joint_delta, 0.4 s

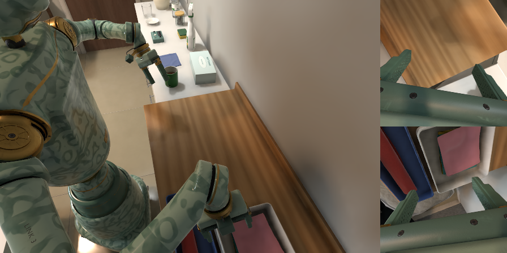R joints 62 67 -52 107 99 -116 -21, 489 -421 185, 25 -21 -95, 97 6 24, 95. L joints 21 68 -19 139 96 -83 -65, 381 225 180, 35 -44 -83, -51 65 -56, 107. Torso joints 356. Base. Camera 371 -551 767, 12 63 -77, 98 -20 -1

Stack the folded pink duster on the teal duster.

R653471403510690247693513 B500500500
